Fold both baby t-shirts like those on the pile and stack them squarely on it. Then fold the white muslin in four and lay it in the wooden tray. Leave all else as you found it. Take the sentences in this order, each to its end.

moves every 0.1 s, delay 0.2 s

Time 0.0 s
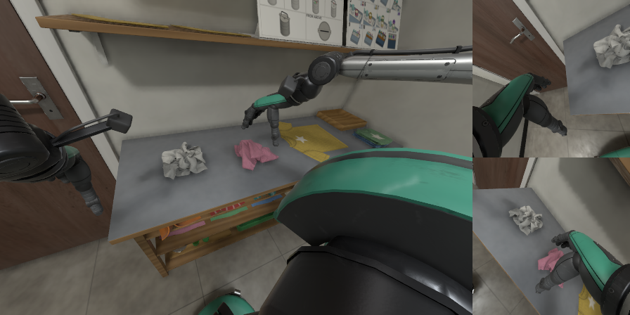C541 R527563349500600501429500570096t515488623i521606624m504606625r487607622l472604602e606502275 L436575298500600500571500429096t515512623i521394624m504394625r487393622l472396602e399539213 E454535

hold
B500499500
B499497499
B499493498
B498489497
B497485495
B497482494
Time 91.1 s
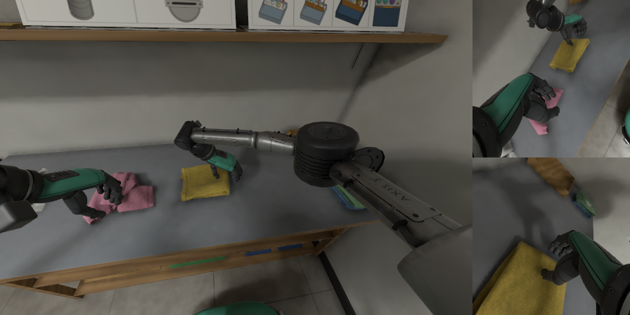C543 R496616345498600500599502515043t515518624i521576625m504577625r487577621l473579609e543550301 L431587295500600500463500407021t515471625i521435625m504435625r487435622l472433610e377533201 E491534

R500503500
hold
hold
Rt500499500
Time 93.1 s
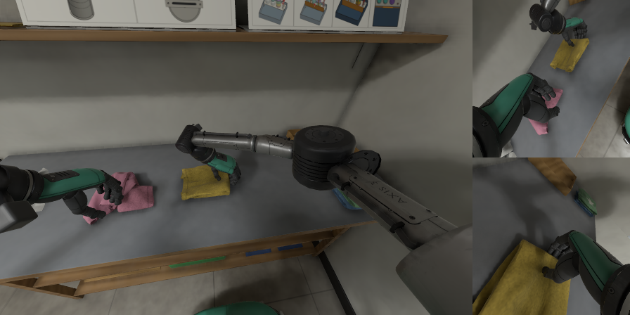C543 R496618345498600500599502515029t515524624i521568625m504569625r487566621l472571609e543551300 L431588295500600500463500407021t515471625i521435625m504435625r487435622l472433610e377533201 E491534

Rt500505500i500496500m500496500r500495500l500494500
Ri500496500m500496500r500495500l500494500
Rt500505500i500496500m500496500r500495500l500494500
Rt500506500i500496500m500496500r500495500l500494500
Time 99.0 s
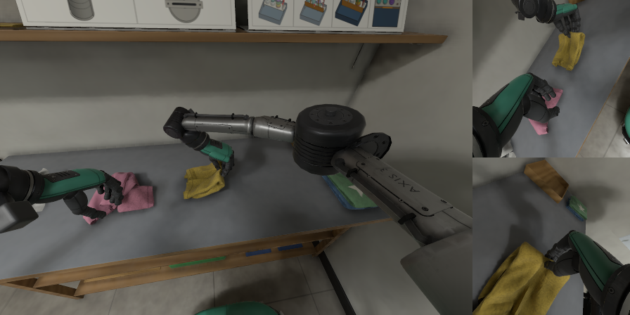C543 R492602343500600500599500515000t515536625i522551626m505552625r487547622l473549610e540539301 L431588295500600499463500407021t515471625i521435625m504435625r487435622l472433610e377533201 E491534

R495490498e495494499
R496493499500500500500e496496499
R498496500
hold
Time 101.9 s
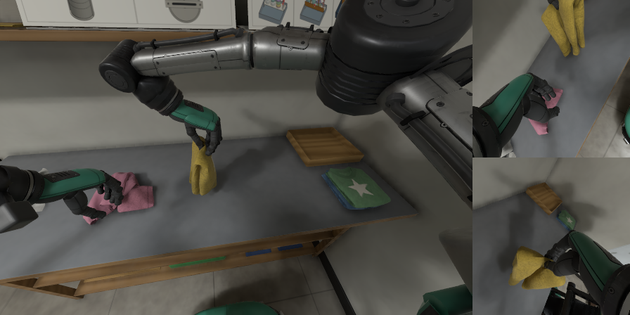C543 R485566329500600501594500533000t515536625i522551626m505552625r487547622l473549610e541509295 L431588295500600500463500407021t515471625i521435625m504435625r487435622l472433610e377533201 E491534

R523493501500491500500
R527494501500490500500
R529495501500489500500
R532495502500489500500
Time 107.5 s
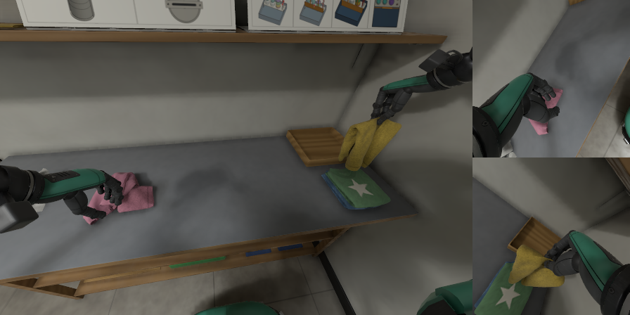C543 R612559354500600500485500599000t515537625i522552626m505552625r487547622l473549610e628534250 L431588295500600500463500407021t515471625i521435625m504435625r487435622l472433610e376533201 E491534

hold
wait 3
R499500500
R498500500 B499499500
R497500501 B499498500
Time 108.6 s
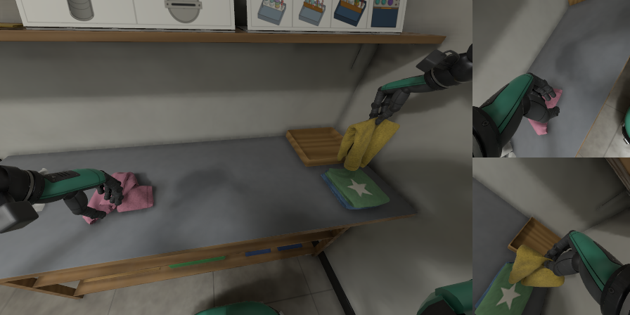C543 R611559355500600500485500599000t515537625i522552626m505552625r487547622l473549610e629533251 L431588295500600499463500407021t515471625i521435625m504435625r487435622l472433610e377533201 E491534

R491500503 B495491500
R490500504 B494491500
R489499504 B494490500
R488499504 B494489500
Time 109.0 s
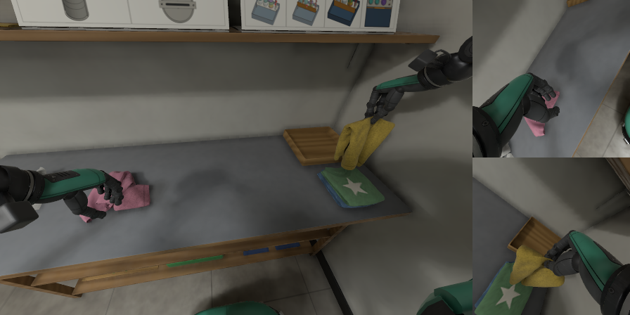C543 R606559356500600500485500599000t515537625i522552626m505552625r487547622l473549610e627532253 L430588295500600499463500407021t515471625i521435625m504435625r487435622l472433610e376533201 E491534

R487499505 B493488500
R487500506 B492487500
R486500505 B492486500
R486500505 B492486500
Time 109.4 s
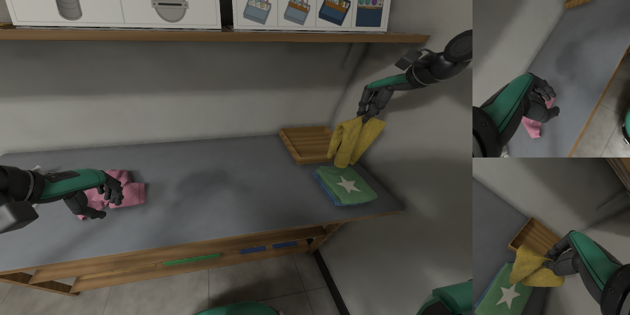C543 R602559358500600500485500599000t515537625i522552626m505552625r487547622l473549610e627531255 L431588295500600499463500407021t515471625i521435625m504435625r487435622l472433610e377533200 E491534

R486500505 B492486500
R485499506 B492486500
R484499506 B492485501
R485499506 B492485501
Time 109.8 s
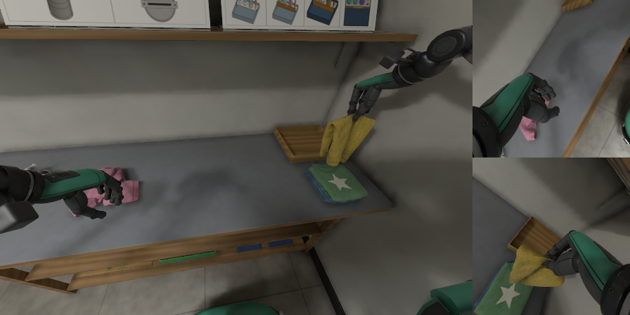C543 R595559361500600500485500599000t515537625i522552626m505552625r487547622l473549610e626529259 L430588295500600500463500407021t515471625i521435625m504435625r487435622l472433610e377533201 E491534

R486500505 B492486500
R486500505 B492486499
R485500505 B492486500
R486499505 B492487500
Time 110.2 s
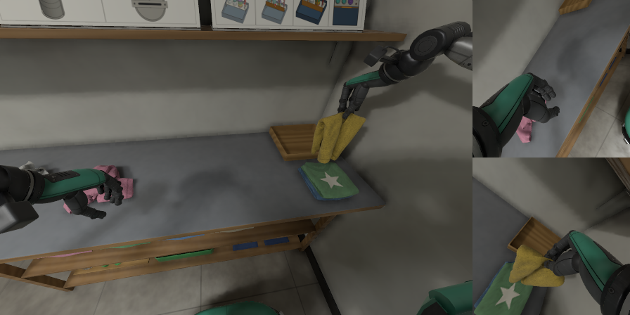C543 R589559363500600500485500599000t515537625i522552626m505552625r487547622l473549610e624528262 L430588295500600500463500407021t515471625i521435625m504435625r487435622l472433610e377533201 E491534

R487499505 B493488500
R488499504 B493488500
R488500504e496494504 B494489501
R490500504 B494490500
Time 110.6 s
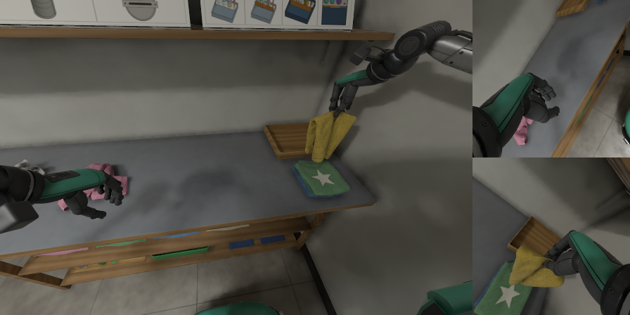C543 R583559366500600500485500599000t515537625i522552626m505552625r487547622l473549610e621526266 L430588295500600500463500407021t515471625i521435625m504435625r487435622l472433610e377533201 E491534

R491499504 B495491500
R492500503 B496492500
R493499502 B496494500
R494499502 B497495500
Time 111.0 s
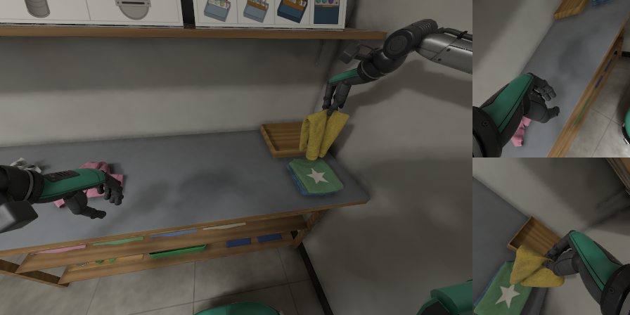C543 R579559367500600500485500599000t515537625i522552626m505552625r487547622l473549610e620524268 L430588295500600500463500407021t515471625i521435625m504435625r487435622l472433610e377533201 E491534

R495499501 B498496500
R496499501 B498497500
hold
hold
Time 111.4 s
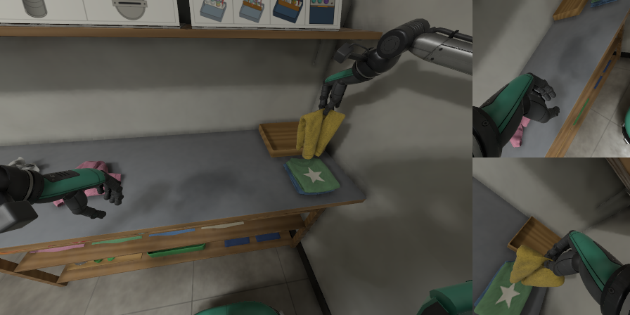C543 R576559368500600500485500599000t515537625i522552626m505552625r487547622l473549610e618524269 L431588295500600500463500407021t515471625i521435625m504435625r487435622l472433610e377533201 E491534

hold
hold
hold
hold
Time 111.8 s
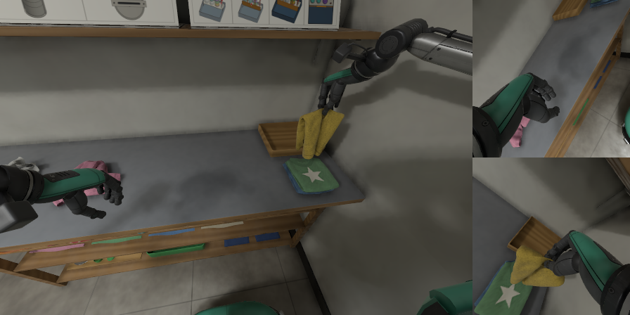C543 R576559368500600500485500599000t515537625i522552626m505552625r487547622l473549610e618524269 L431588295500600500463500407021t515471625i521435625m504435625r487435622l472433610e377533201 E491534

hold
hold
hold
hold
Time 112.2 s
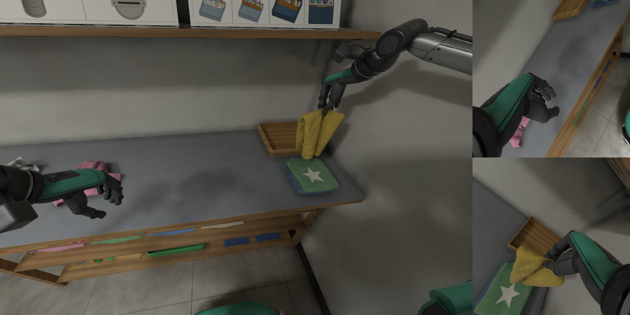C543 R576559368500600500485500599000t515537625i522552626m505552625r487547622l473549610e618524269 L430588295500600500463500407021t515471625i521435625m504435625r487435622l472433610e376533201 E491534

hold
hold
hold
hold
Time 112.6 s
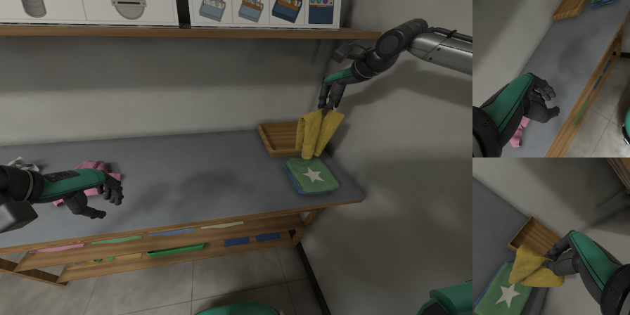C543 R576559368500600500485500599000t515537625i522552626m505552625r487547622l473549610e618524269 L431588295500600500463500407021t515471625i521435625m504435625r487435622l472433610e376533201 E491534

hold
hold
hold
hold
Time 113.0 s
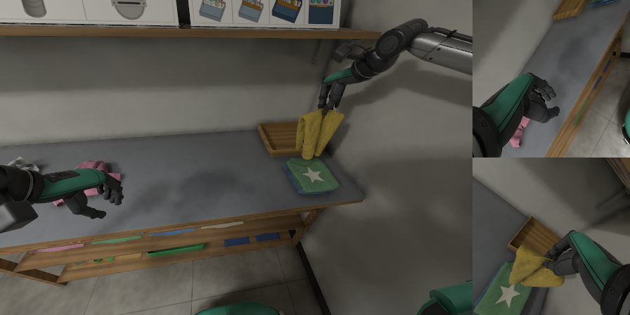C543 R576559368500600500485500599000t515537625i522552626m505552625r487547622l473549610e618524269 L431588295500600500463500407021t515471625i521435625m504435625r487435622l472433610e376533201 E491534

hold
hold
hold
hold
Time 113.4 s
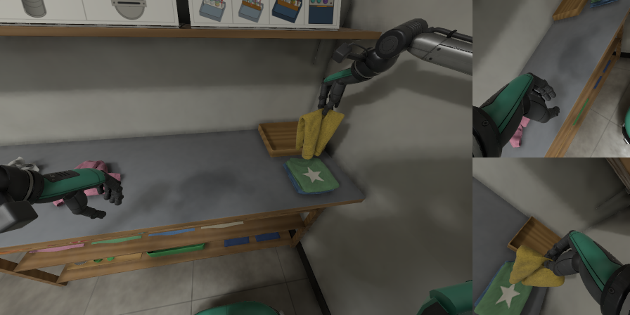C543 R576559368500600500485500599000t515537625i522552626m505552625r487547622l473549610e618524269 L431588295500600500463500407021t515471625i521435625m504435625r487435622l472433610e376533201 E491534

hold
R502499501 B499502500
R503499503 B498504500
R504499504 B497505500
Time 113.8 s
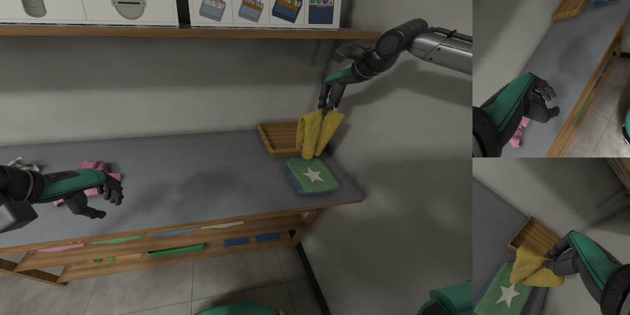C543 R576559368500600500485500599000t515537625i522552626m505552625r487547622l473549610e618524269 L430588295500600500463500407021t515471625i521435625m504435625r487435622l472433610e376533201 E491534

R505499504 B496507500
R508500506 B495509500
R509499507 B494511500
R509499508 B493511500
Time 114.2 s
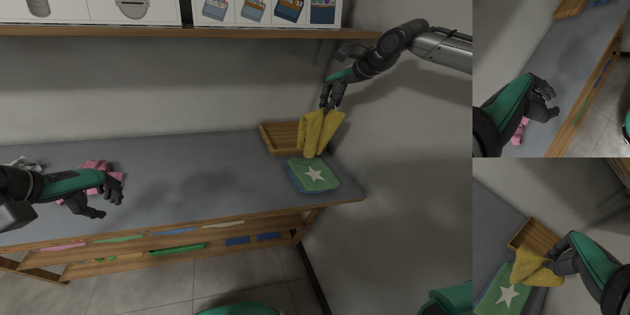C543 R579559370499600500485500599000t515537625i522552626m505552625r487547622l473549610e617524270 L430588295500600499463500407021t515471625i521435625m504435625r487435622l472433610e376533200 E491534

R510499508 B493512499
R512499509 B493513499
R513500510 B493514500
R512500510 B492514500
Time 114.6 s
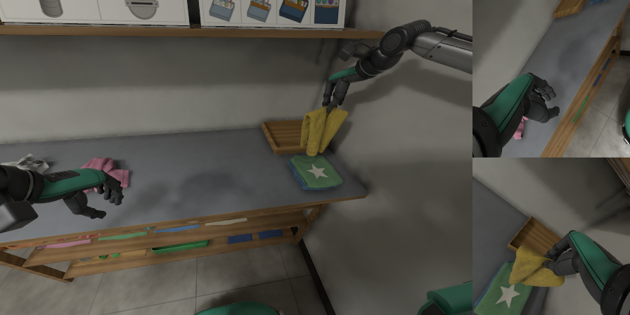C543 R583559374500600500485500599000t515537625i522552626m505552625r487547622l473549610e616524271 L431588295500600500463500407021t515471625i521435625m504435625r487435622l472433610e376533200 E491534

R511499509 B492514500
R511499509 B492513500
R511499509 B493512500
R510500508 B494511499
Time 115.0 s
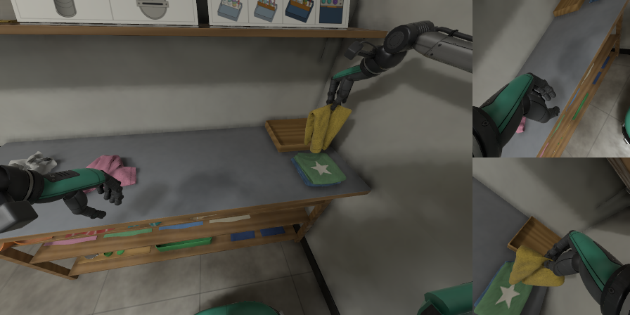C543 R589559378500600500485500599000t515537625i522552626m505552625r487547622l473549610e614524274 L431588295500600500463500407021t515471625i521435625m504435625r487435622l472433610e376533200 E491534

R510500507 B495510499
R508500507 B495509500
R506500505 B496508500
R505499503 B497506500
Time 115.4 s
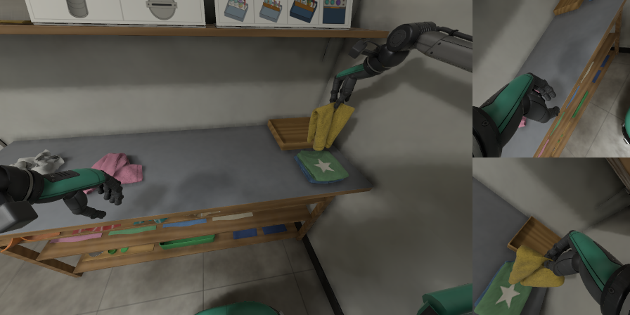C543 R593559381500600500485500599000t515537625i522552626m505552625r487547622l473549610e613524276 L431588295500600500463500407021t515471625i521435625m504435625r487435622l472433610e376533200 E491534

R504499502 B498503500
hold
hold
hold
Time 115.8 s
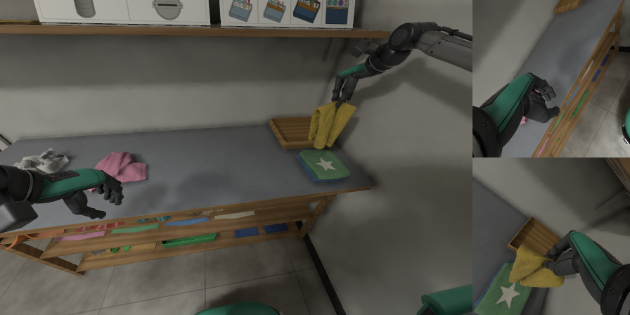C543 R595559383500600500485500599000t515537625i522552626m505552625r487547622l473549610e613524277 L431588295500600500463500407021t515471625i521435625m504435625r487435622l472433610e377533201 E491534

hold
R499499500
hold
hold
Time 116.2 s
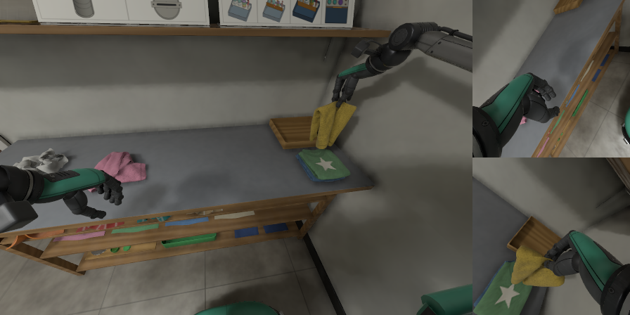C543 R595559383500600500485500599000t515537625i522552626m505552625r487547622l473549610e612524277 L431588295500600500463500407021t515471625i521435625m504435625r487435622l472433610e376533201 E491534

hold
hold
hold
hold
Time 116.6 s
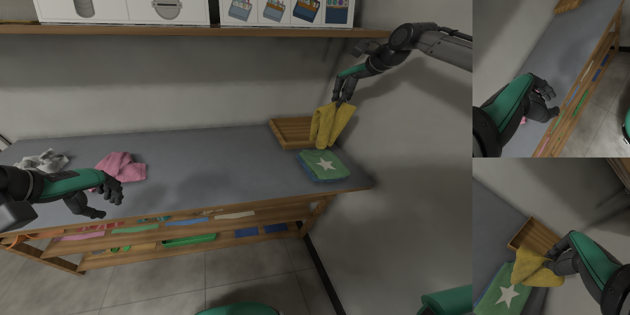C543 R595559383500600500485500599000t515537625i522552626m505552625r487547622l473549610e612524277 L430588295500600500463500407021t515471625i521435625m504435625r487435622l472433610e376533201 E491534

hold
hold
hold
hold
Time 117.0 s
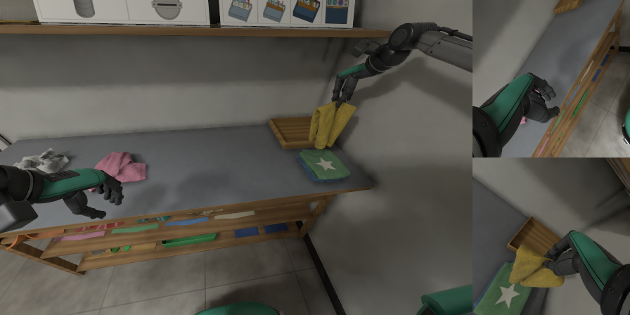C543 R595559383500600500485500599000t515537625i522552626m505552625r487547622l473549610e612524277 L431588295500600500463500407021t515471625i521435625m504435625r487435622l472433610e376533201 E491534

hold
hold
hold
R499500503
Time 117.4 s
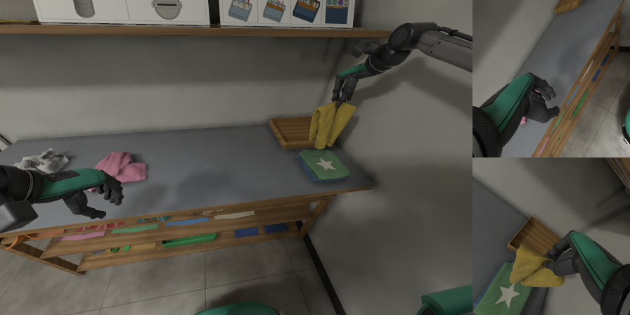C543 R595559383500600500485500599000t515537625i522552626m505552625r487547622l473549610e612524277 L431588295500600500463500407021t515471625i521435625m504435625r487435622l472433610e376533201 E491534

R498500507501500500500
R497501511502500500500
R497503514503500500500
R497505517504500501500
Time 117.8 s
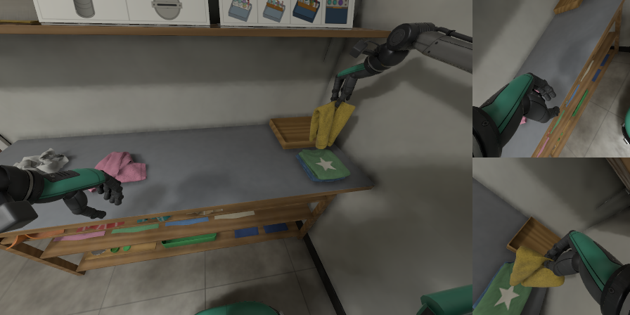C543 R594559385500600501485499599000t515537625i522552626m505552625r487547622l473549610e611524279 L431588295500600500463500407021t515471625i521435625m504435625r487435622l472433610e376533201 E491534

R496505518504500501500
R496507516504500500500
R496507513504500500500
R498509510504500500500
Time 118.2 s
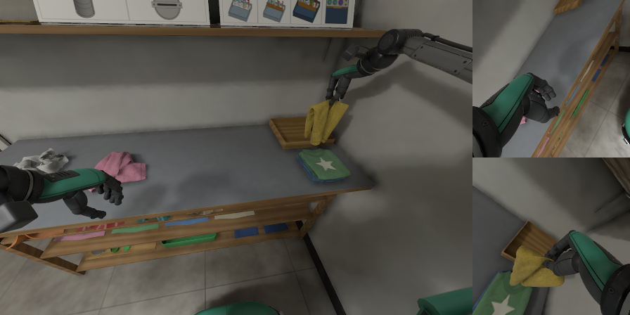C543 R592561392499600506485494599000t515537625i522552626m505552625r487547622l473549610e607525283 L431588295500600500463500407021t515471625i521435625m504435625r487435622l472433610e376533201 E491534

R499510507504500501500
R500513504503500501500
R500515503503500501500
R500516502503500500500
